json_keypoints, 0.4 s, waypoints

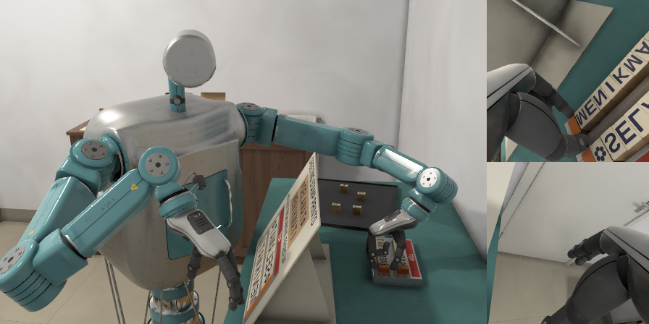R 468 -239 176, 0 0 -100, 100 0 0, 96, tips 15 -12 123, 21 106 124, 4 106 125. L 533 232 39, 11 -17 -98, 82 57 0, 15, tips 15 -26 124, 15 -68 125, 6 -44 68. Base. Camera 1032 -710 650, -68 66 -32, 71 71 -3
{"right": {"points": [467.9, -238.8, 296.2, 409.9, -238.6, 176.2, 525.9, -238.5, 176.2], "thumb": [15.0, -12.0, 123.1], "index": [21.2, 105.6, 124.3], "middle": [4.0, 106.3, 125.3]}, "left": {"points": [519.3, 251.8, 156.4, 547.4, 241.6, 38.9, 518.7, 221.6, 38.9], "thumb": [15.2, -26.0, 123.8], "index": [15.1, -67.9, 125.3], "middle": [6.4, -44.0, 68.1]}, "base": [0.0, 0.0, 0.000]}

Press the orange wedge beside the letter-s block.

{"right": {"points": [468.0, -238.7, 296.1, 410.0, -238.6, 176.2, 526.0, -238.6, 176.1]}, "left": {"points": [520.5, 251.2, 160.6, 548.2, 242.2, 42.7, 517.9, 220.9, 43.1], "thumb": [15.2, -24.0, 123.9], "index": [15.1, -68.6, 125.3], "middle": [6.2, -43.3, 73.3]}, "base": [-0.3, 0.2, 0.000]}
